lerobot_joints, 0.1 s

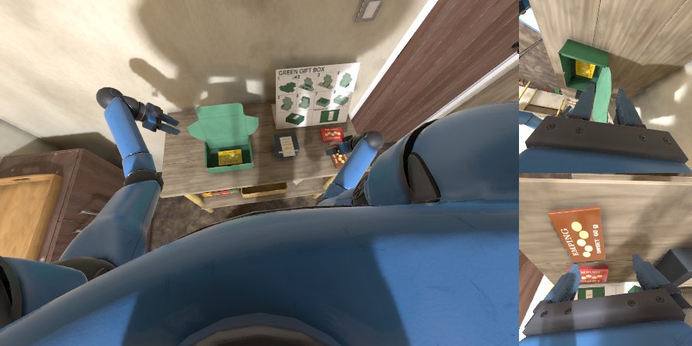R joints 52 5 101 19 -91 -52, 407 -512 884, 40 2 -92, -5 100 0, 94. L joints 11 41 66 36 -111 -89, 644 205 1019, -2 -56 -83, 100 -1 -2, 40. Torso joints 734. Base. Head -16 67. Camera 86 -16 1635, 37 -11 -92, -28 -96 0
{"right_j1.pos": 51.7, "right_j2.pos": 4.9, "right_j3.pos": 100.7, "right_j4.pos": 18.9, "right_j5.pos": -91.4, "right_j6.pos": -51.9, "right_grip.pos": 99, "left_j1.pos": 11.4, "left_j2.pos": 40.7, "left_j3.pos": 66.2, "left_j4.pos": 36.1, "left_j5.pos": -111.3, "left_j6.pos": -89.4, "left_grip.pos": 43, "t1.pos": 733.6, "forward.pos": 0.0, "left.pos": 0.0, "turn_left.pos": 0.0, "pan.pos": -16.0, "tilt.pos": 67.1}

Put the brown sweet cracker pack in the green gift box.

{"right_j1.pos": 55.1, "right_j2.pos": 7.8, "right_j3.pos": 96.1, "right_j4.pos": 19.0, "right_j5.pos": -89.0, "right_j6.pos": -50.5, "right_grip.pos": 99, "left_j1.pos": 11.5, "left_j2.pos": 40.7, "left_j3.pos": 66.2, "left_j4.pos": 36.2, "left_j5.pos": -111.3, "left_j6.pos": -89.5, "left_grip.pos": 43, "t1.pos": 733.6, "forward.pos": 0.0, "left.pos": 0.0, "turn_left.pos": 0.0, "pan.pos": -16.0, "tilt.pos": 67.1}
